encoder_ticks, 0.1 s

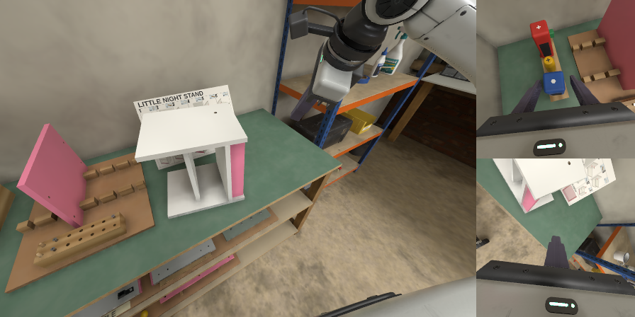R joints 98 58 -68 117 82 -100 -1, 487 -261 368, 48 -2 -88, 73 -54 42, 0. L joints 45 47 24 52 32 -85 -36, 539 706 180, 54 8 -84, 14 -99 0, 75. Torso joints 391. Base. Head -15 43. Camera 150 -21 584, 70 -19 -69, -26 -97 0
3167,2705,1279,3383,2981,907,2039,0,2555,2587,2327,2637,2408,1080,1641,75,391,0,0,2048,1878,2542

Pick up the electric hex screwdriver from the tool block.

3167,2706,1279,3383,2981,907,2039,0,2565,2580,2318,2605,2402,1110,1632,75,391,0,0,2048,1879,2542
